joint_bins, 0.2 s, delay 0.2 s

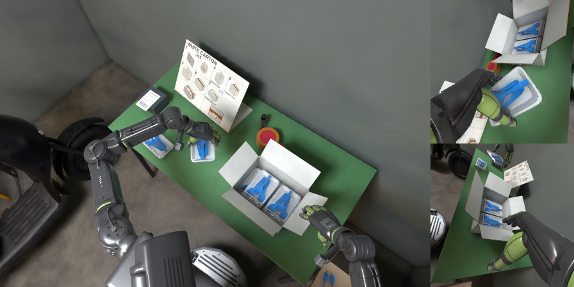R joints 89 78 -83 113 110 -62 -28, 417 -275 268, 0 1 -100, 50 87 1, 96, tips 15 -15 122, 21 106 124, 4 109 124, -13 109 120, -28 107 100. L joints 77 59 -69 99 91 -70 -16, 500 245 242, -4 10 -99, -60 79 10, 96, tips 15 13 122, 21 -105 124, 4 -108 124, -12 -102 122, -28 -101 104. Torso joints 450. Base. Camera 107 -160 1311, 35 30 -89, 55 -84 -7

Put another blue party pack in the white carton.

128 128 128 128 128 128 128 255 128 128 128 128 128 128 128 128 128 128 128 128 128 128 128 135 99 120 116 130 126 114 237 128 128 128 128 128 128 128 128 128 128 128 128 128 128 128 128 128 128 128
